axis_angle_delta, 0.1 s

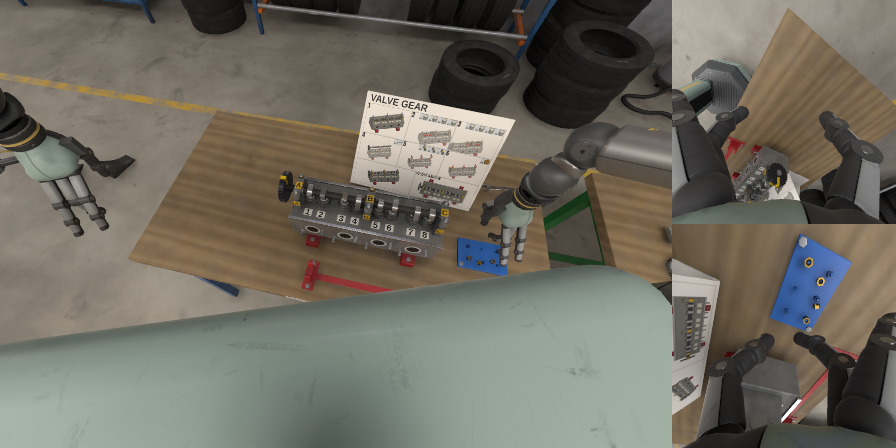R 364 -469 133, -1 1 -100, -99 -11 0, 22, tips 0 -21 145, 23 101 131, 0 19 146, -23 102 129. L 490 451 316, 0 1 -100, 99 16 0, 83, tips 0 52 145, 23 -102 130, 0 -49 146, -23 -102 129. Base. Camera 116 -9 780, 44 -6 -90, -13 -99 0

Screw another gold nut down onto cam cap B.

right position: -1.5 -3.8 -3.3; rotation: -0.03 -0.26 0.97 1.9; gripper: 2.2; thumb: 0.0 0.0 0.0; index: 0.0 0.2 -0.2; middle: 0.0 0.0 0.0; ring: 0.0 0.0 0.0
left position: 0.0 0.0 0.0; gripper: 8.4; thumb: 0.0 0.0 0.0; index: 0.0 0.0 0.0; middle: 0.0 0.0 0.0; ring: 0.0 0.1 0.1
base: 0.0 0.0 0.0
